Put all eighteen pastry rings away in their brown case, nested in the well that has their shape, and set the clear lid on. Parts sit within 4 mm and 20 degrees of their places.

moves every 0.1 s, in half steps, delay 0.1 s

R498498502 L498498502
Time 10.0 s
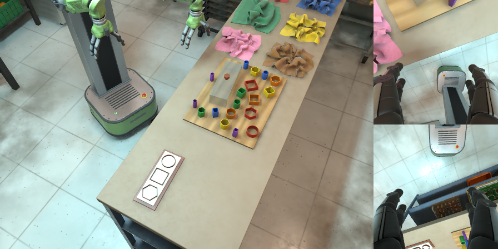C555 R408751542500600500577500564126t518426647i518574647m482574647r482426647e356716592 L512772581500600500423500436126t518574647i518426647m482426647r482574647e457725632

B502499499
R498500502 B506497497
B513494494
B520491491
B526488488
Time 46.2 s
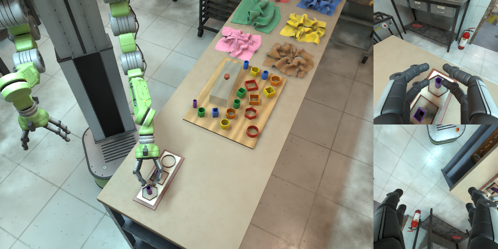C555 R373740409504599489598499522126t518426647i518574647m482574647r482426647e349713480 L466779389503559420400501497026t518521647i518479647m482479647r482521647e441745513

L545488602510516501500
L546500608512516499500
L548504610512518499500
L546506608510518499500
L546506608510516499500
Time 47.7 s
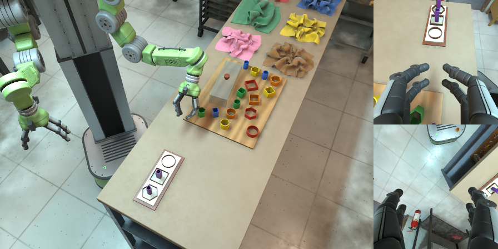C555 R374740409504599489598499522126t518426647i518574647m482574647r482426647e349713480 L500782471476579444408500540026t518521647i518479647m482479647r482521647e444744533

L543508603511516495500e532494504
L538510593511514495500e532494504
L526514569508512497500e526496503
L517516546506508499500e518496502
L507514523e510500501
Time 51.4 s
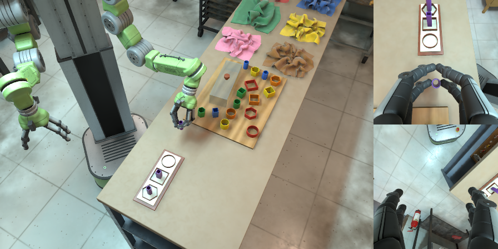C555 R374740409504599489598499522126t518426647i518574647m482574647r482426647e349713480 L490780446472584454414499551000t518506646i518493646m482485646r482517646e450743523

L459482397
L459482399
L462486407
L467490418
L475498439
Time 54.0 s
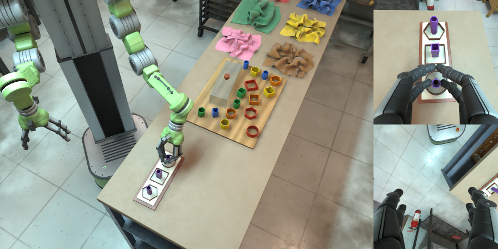C555 R374740409504599489598499522126t518426647i518574647m482574647r482426647e349713480 L479792416472584453414500550007t518512647i518489646m482484646r482517646e453742509

Lm500496500
hold
hold
hold
hold
L500476502
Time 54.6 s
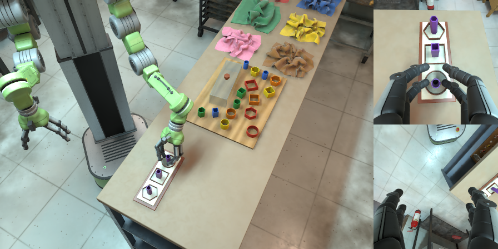C555 R374740409504599489598499522126t518426647i518574647m482574647r482426647e349713480 L479792416472584453414500550025t518521647i518479647m482479647r482521646e453742509

L503450506500498502500
L518432520500492502500
L536432538500484500500t500502500i500497500m500498500r500502500
L558450559498474500500t500504500i500496500m500497500r500504500
L572472575498466502500m500497500e497512542
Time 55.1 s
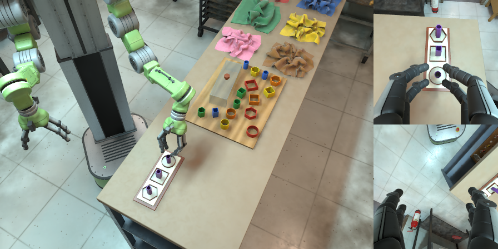C555 R374740409504599489598499522126t518426647i518574647m482574647r482426647e349713480 L486778423478583450409500541029t518523647i518477647m482477647r482522646e452741513

L579492581498464502500e495516544
L581500582498464500500e494512540
L581502582498464500500e494508536
L581502584498462500500e494506532
L581504584500462500500e495506528
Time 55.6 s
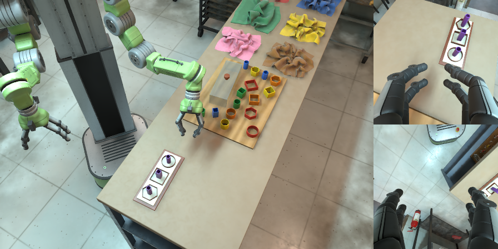C555 R374740409504599489598499522126t518426647i518574647m482574647r482426647e349713480 L508777443494582443400499509033t518525647i518475647m482476647r482525646e451744524

L581504584500462498500e497504524
L581502584498462498500e500504520
L581502584498462498500e504504519
L581502584498462498500e508502515
L579502581498462498500e511500513
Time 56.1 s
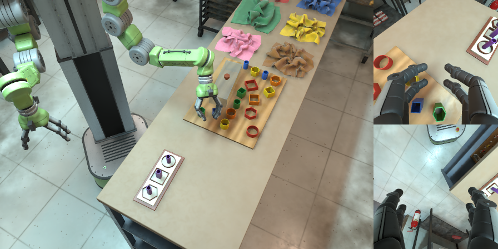C555 R374740409504599489598499522126t518426647i518574647m482574647r482426647e349713480 L529778465514581443403499476033t518525647i518475647m482476647r482525646e451745529

L579502581498462498500e515498512
L581502584498462498500e519498510
L581502584500462498500e523500509
L579502583500462498500
L579502583498462498500
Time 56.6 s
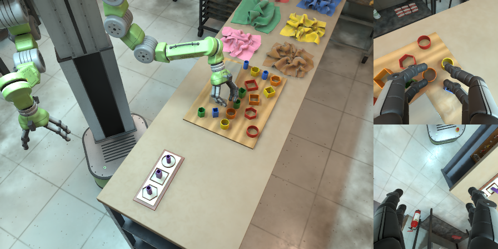C555 R374740409504599489598499522126t518426647i518574647m482574647r482426647e349714480 L551779486532580450416499445033t518525647i518475647m482476647r482525646e456744532

L579502583498462496500
L581500584500462496500
L579500581500462498500
L579500581498462498500
L579502581498462496500
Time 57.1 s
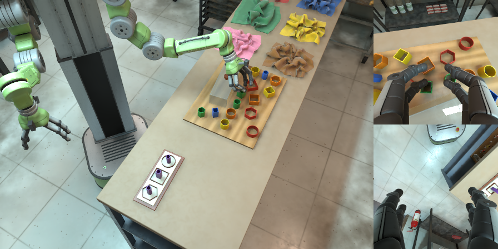C555 R374740409504599489598499522126t518426647i518574647m482574647r482426647e349714480 L572780508548579462439499421033t518525647i518475647m482476647r482525646e466742535

L579500583500462496500
L579500583500462496500
L579500581500462496500
L577504581500464496500
L570508574500466496500
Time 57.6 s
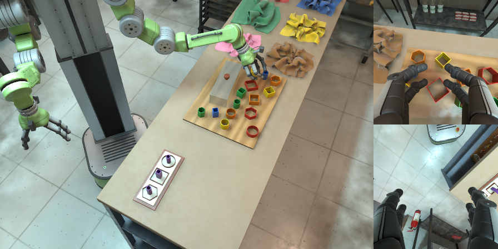C555 R374740409504599489598499522126t518426647i518574647m482574647r482426647e349714480 L593781530560577479468499405033t518525647i518475647m482476647r482525646e479736539

L561514563500470496500
L543522545502478498500
L525524525502486498500
L509518509
L500510500
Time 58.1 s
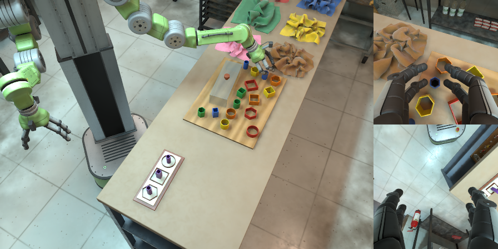C555 R374740409504599489598499522126t518426647i518574647m482574647r482426647e349714480 L604787541563577490484500401033t518525647i518475647m482476647r482525646e487732541

hold
L496498500
hold
hold
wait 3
L496496500
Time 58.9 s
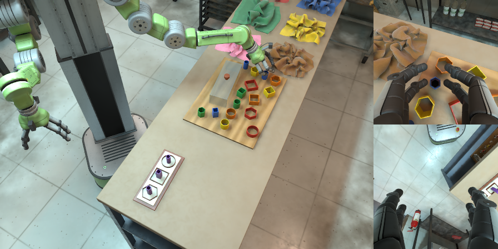C555 R374740409504599489598499522126t518426647i518574647m482574647r482426647e349714480 L604787541564577490484501401033t518525647i518475647m482476647r482525646e487732541

hold
hold
hold
L498508502
L498520504
L498526504498502500500
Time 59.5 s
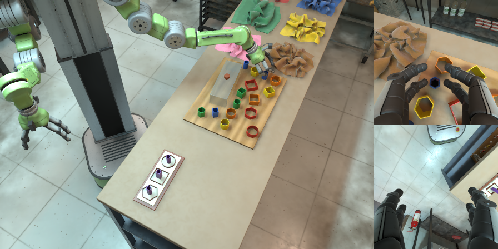C555 R374740409504599489598499522126t518426647i518574647m482574647r482426647e349714480 L604789541564577490484501401033t518525647i518475647m482476647r482525646e487732541

L498522502t500496500i500503500m500503500r500498500
L496516502500500500500t500491500i500509500m500508500r500492500
L496510500t500487500i500512500m500512500r500489500
L498502500t500494500i500511500m500511500r500488500
Lt500495500i500506500m500500499r500501500
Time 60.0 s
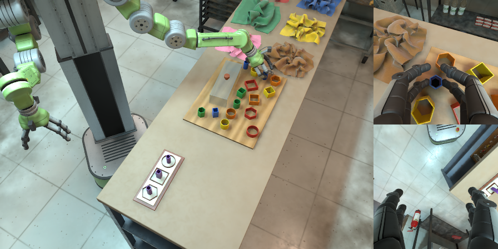C555 R374740409504599489598499522126t518426647i518574647m482574647r482426647e349714480 L604793541564576489483500401012t518513647i518486647m482481648r482519648e488732541

Lt500497499i500502499m500506498r500495498
Lt500494498i500506497m500511496r500490496
Lt500492496i500510495m500516494r500484494
Lm500516494
L496494500
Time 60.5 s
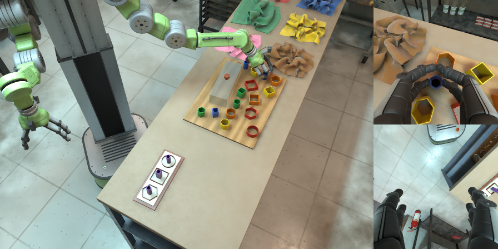C555 R374740409504599489598499522126t518426647i518574647m482574647r482426647e349714480 L604794541563577489483500401000t518507644i518494644m482482647r482519647e488732541

L494474497t500500499i500500499m500511497r500489497
L491452493500502500500t500503501i500496501m500506498r500494498
L475440475500508500500
L455442453500512500500t500501500i500499500m500509497r500491497
L437456432500516500500t500496498i500505498m500514495r500486495
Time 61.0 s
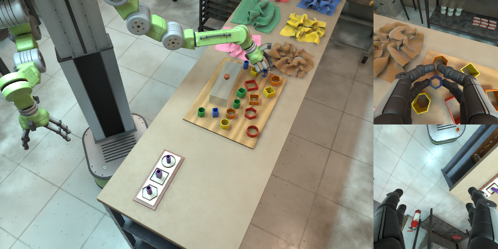C555 R374740409504599489598499522126t518426647i518574647m482574647r482426647e349714480 L599783536563577487479500402002t518509645i518491644m482482647r482520647e482734539

L426474421498520500500t500495498i500507497m500516494r500484495
L421488415498522500500i500506498
L423494413500522500500t500500501i500501500m500511496r500489496
Re500498500 L423496413500522500500t500503502i500496502m500507498r500494498e443528484
L423496415498522500500t500503501e445524486
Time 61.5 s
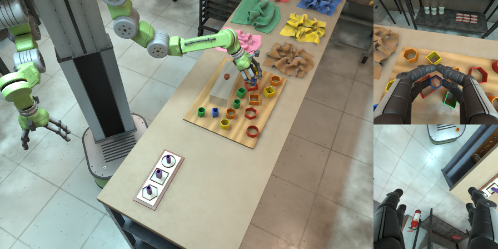C555 R374740409504599489598499522126t518426647i518574647m482574647r482426647e349713480 L580779514560576476462501408000t518508645i518493644m482482647r482520647e466742534

L421496415498522502500t500501500i500499500m500509497r500491497e447518488
L421496415500522502500t500496498i500505497m500514495r500486495e449514490
L421496413500522500500t500495498i500508497m500515495r500484495e453512491
L421496413498522500500i500506498m500515494e455510493
L421496413498524500500t500499500i500501500m500511496r500489497e458508495
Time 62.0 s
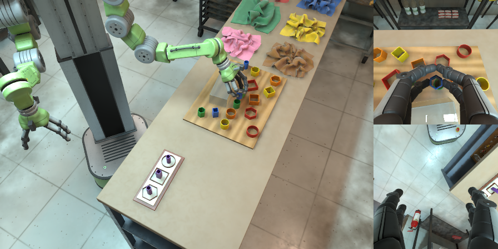C555 R374740409504599489598499522126t518426647i518574647m482574647r482426647e349713480 L560779491554577465445501416000t518507644i518494643m482482647r482519647e453745531

L421496415498522502500t500503501i500496502m500506498r500494498e462506496
L421494415500522502500e468504498
L421494415500522500500t500501500i500499500m500509497r500491497e472504499
L423496415498522500500t500496498i500505497m500514495r500486495
L423496415498522502500t500494498i500507497m500516495r500484495
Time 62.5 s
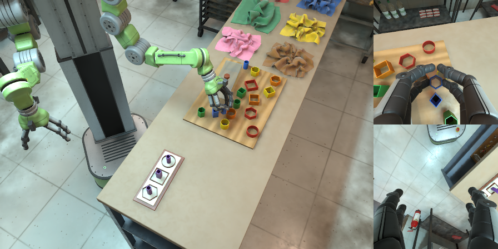C555 R374740409504599489598499522126t518426647i518574647m482574647r482426647e349713480 L540778469547577456431501428000t518508645i518493644m482482647r482519647e444747531

L423494415498522502500
L423494415498522500500t500499500i500501500m500511496r500489496
L421496415500522500500t500503501i500496502m500506498r500494498
L421496417500522500500
L423494417498522502500t500501500i500499500m500509497r500491497
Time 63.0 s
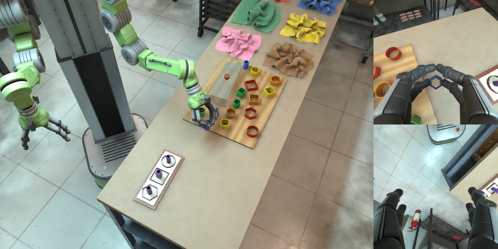C555 R374740409504599489598499522126t518426647i518574647m482574647r482426647e349713480 L520777446538577448418501442001t518509645i518491645m482482647r482520647e441746529

L423494415498522502500t500496498i500505497m500514494r500486495
L425494417500522500500t500495498i500507497m500516494r500484495
L425496417500522500500
L423494417498522502500t500500501i500501500m500511496r500489496
L423494417498522502500t500503501i500496502m500506498r500493498
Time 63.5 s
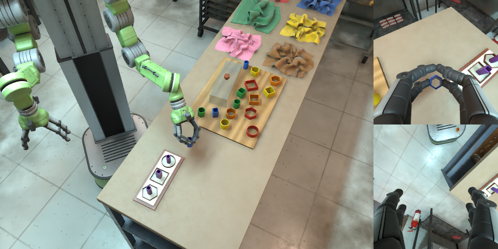C555 R374740409504599489598499522126t518426647i518574647m482574647r482426647e349713480 L500776423527577442409500459000t518507644i518494643m482483647r482520647e443745523

L423494417500522500500
L423496417500522500500t500501499i500499500m500509497r500491497
L423494417498522502500t500496498i500505497m500514495r500486495
L423494417498522502500t500495498i500508497m500516495r500484495
L423494417500522502500i500506498
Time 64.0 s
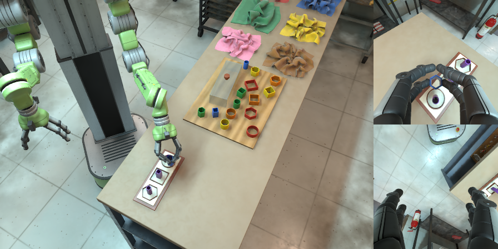C555 R374740409504599489598499522126t518426647i518574647m482574647r482426647e349713480 L480775401515577437403500477000t518507644i518494643m482482647r482519647e444742511

L425496419500522500500t500500501i500501500m500511496r500489496
L430498424498520500500t500503501i500496501m500506498r500494498
L439504435498518500500
L455510453498514502500t500501500i500499500m500509497r500491497
L471516471500508502500t500496498i500505498m500514495r500486495
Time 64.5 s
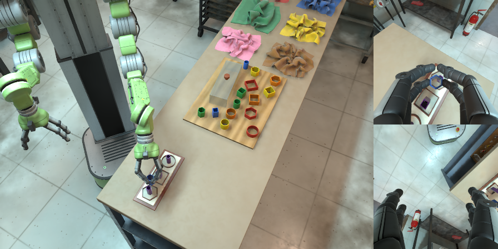C555 R374740409504599489598499522126t518426647i518574647m482574647r482426647e349713480 L463776382505576436400500493003t518509645i518491644m482482647r482520647e443738497

L487514488500504500500t500494498i500507497m500516494r500484495
L496506498
L502502504t500500501i500501500m500511496r500489497
Lt500503501i500496502m500507498r500494498
Lt500503501
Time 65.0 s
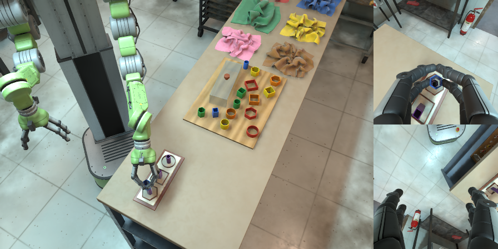C555 R374740409504599489598499522126t518426647i518574647m482574647r482426647e349713480 L462778381503577436400500495000t518508645i518493644m482482647r482520647e443737496

Lt500501500i500499500m500509497r500491497
Lt500496498i500505497m500514495r500486495
Lt500495497i500508496m500515494r500484494
Lt500496498
L502498504t500500501i500501500m500511496r500489496
Lt500503501i500496502m500506498r500493498
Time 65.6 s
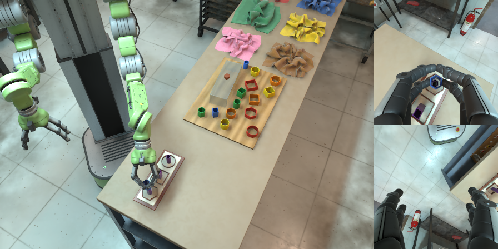C555 R374740409504599489598499522126t518426647i518574647m482574647r482426647e349713480 L462778381503577436400500495000t518507644i518494643m482482647r482519647e443737496

Lt500503501
Lt500501500i500499500m500509497r500491497
Lt500496498i500505498m500514495r500486495
Lt500494498i500507497m500516494r500485495
Lr500485495
Lt500501500i500499500m500510497r500490497
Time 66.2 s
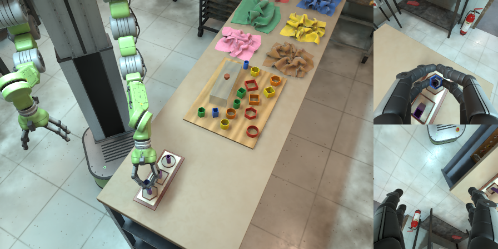C555 R374740409504599489598499522126t518426647i518574647m482574647r482426647e349713480 L462778381503577436400500495000t518507644i518494643m482482647r482519646e443737496

Lt500503501i500496501m500507498r500494498
hold
Lt500499500i500501500m500511497r500489497
Lt500495498i500507497m500516494r500484495
hold
Li500505498
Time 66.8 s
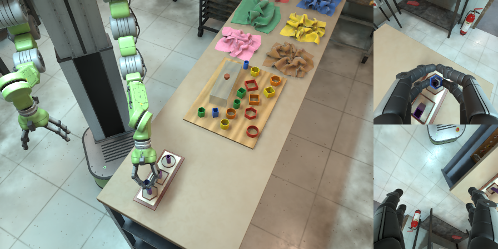C555 R374740409504599489598499522126t518426647i518574647m482574647r482426647e349713480 L462778381503577436400500495000t518507644i518494643m482482647r482519647e443737496

Lt500503501i500496502m500506498r500494498
hold
Lm500507498r500493498
Lt500497499i500504499m500513496r500487496
Lt500495498i500508497m500516494r500484495
hold
Lt500498500i500503499m500513496r500487496
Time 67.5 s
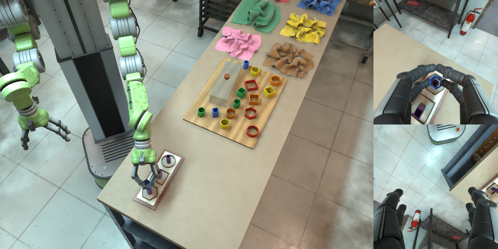C555 R374740409504599489598499522126t518426647i518574647m482574647r482426647e349713480 L462778381503577436400500495000t518507644i518494644m482482647r482519647e443737496

Lt500503501i500496501m500507498r500494498
L500500502t500503501
L502504502r500493498
L502510502t500497499i500504499m500512496r500487496
L502514502t500494498i500508497m500516494r500484495
L500522502t500495498
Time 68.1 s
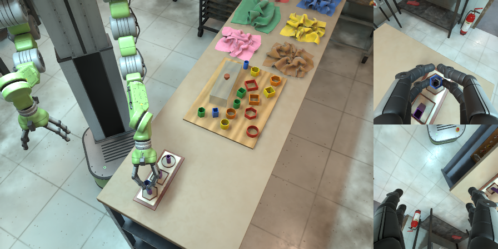C555 R374740409504599489598499522126t518426647i518574647m482574647r482426647e349713480 L462780381503577436400500495000t518508645i518492644m482482647r482519647e443738496

L500528502t500498499i500504498m500515495r500486495
L500532502t500503501i500496501m500507498r500494498
L500530502
L500532504i500497501r500493498
L500530504t500497499i500504499m500512496r500487496
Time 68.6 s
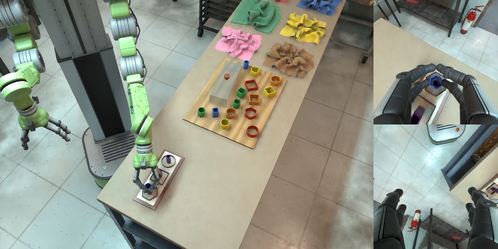C555 R374740409504599489598499522126t518426647i518574647m482574647r482426647e349713480 L462788381503577436400500495002t518509645i518491644m482482647r482520647e443739496

L500524502t500495498i500508497m500516494r500484495
L500514502t500495498i500507497
L500504502t500500499i500502498m500513495r500488495
Lt500508501i500492501m500504498r500496498
Lt500516502i500484503m500496499r500504499
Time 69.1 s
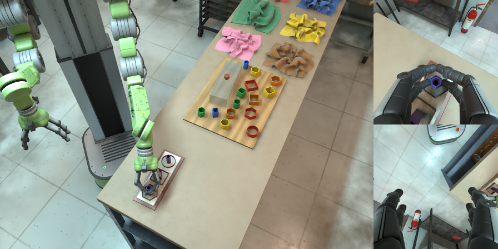C555 R374740409504599489598499522126t518426647i518574647m482574647r482426647e349713480 L462792381503577436400500495000t518508644i518494643m482482647r482519647e443739496

Lt500516502i500483503m500493500r500505500
Li500488502m500493500r500505500
Lm500496500
Lr500501500
hold
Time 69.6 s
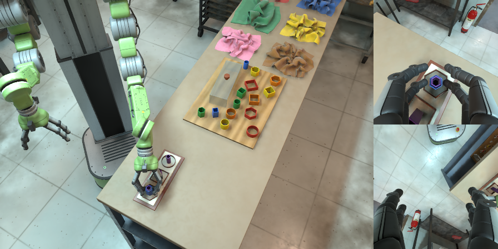C555 R374740409504599489598499522126t518426647i518574647m482574647r482426647e349713480 L462792381503577436400500495033t518525646i518476646m482475646r482525646e443739496

hold
L502476504
L503454508
L516436522e503504512
L528438541502498500500e508508521
L545452563506498501500e510510533
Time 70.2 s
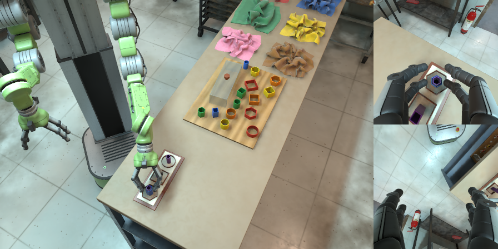C555 R374740409504599489598499522126t518426647i518574647m482574647r482426647e349713480 L464783384504576436400500495033t518525646i518476646m482475646r482525646e443740500

L557472579506498501500e511510544
L567492588508498501500e510514549
L568502590508498501500e509514549
L568506590508498501500e507512547
L566508592508498499500e505510543
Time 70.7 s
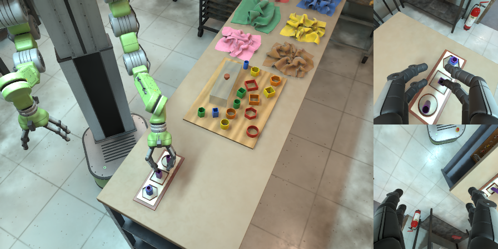C555 R374740409504599489598499522126t518426647i518574647m482574647r482426647e349713480 L480778404504580440400500493033t518525646i518476646m482475646r482525646e446743512

L566508592508498499500
L566508592506498501500
L566508590506496501500
L566508590508496501500
L566506590508498501500
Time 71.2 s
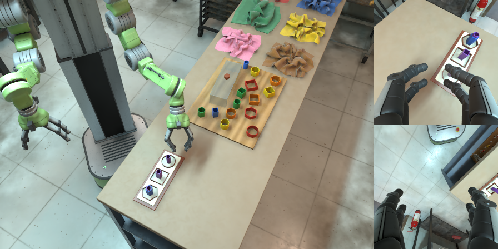C555 R374740409504599489598499522126t518426647i518574647m482574647r482426647e349713480 L497780427505583444400500491033t518525646i518476646m482475646r482525646e446745522

L564506590508498501500
L564506590508498499500
L564506590508498499500
L566506590508496501500
L566506590508496501500
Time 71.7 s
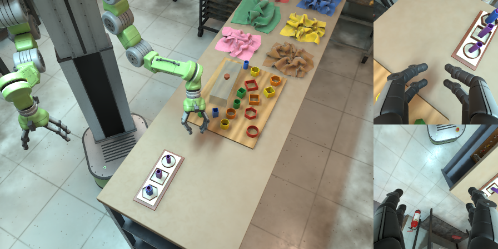C555 R374740409504599489598499522126t518426647i518574647m482574647r482426647e349713480 L514782451505586450401500489033t518525646i518476646m482475646r482525646e449744526

L565506588
L563508588506498499500
L557508581508498501500
L550510570508498501500
L538512553
